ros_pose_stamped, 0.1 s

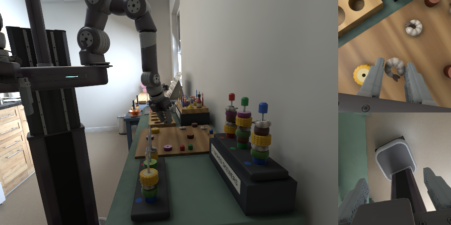R 309 -114 230, 0 0 -100, -26 -97 0, 94. L 205 443 81, -12 38 -92, 96 27 -1, 36. Base. Camera 921 -23 317, -81 55 -23, 57 82 -4
right_pose: {position: {x: 0.3091, y: -0.1139, z: 0.2305}, orientation: {x: 0.992, y: -0.130, z: 0.000, w: 0.001}}
right_gripper: {position: 0.0940}
left_pose: {position: {x: 0.2047, y: 0.4430, z: 0.0807}, orientation: {x: -0.591, y: -0.780, z: -0.120, w: 0.167}}
left_gripper: {position: 0.0357}
base: {forward: 0.0000, left: 0.0000, turn_left: 0.000}

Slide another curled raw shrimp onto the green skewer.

right_pose: {position: {x: 0.3092, y: -0.1137, z: 0.2306}, orientation: {x: 0.992, y: -0.130, z: 0.000, w: 0.000}}
left_pose: {position: {x: 0.2420, y: 0.4092, z: 0.1058}, orientation: {x: -0.619, y: -0.759, z: -0.122, w: 0.161}}
left_gripper: {position: 0.0326}
base: {forward: 0.0000, left: -0.0001, turn_left: 0.000}
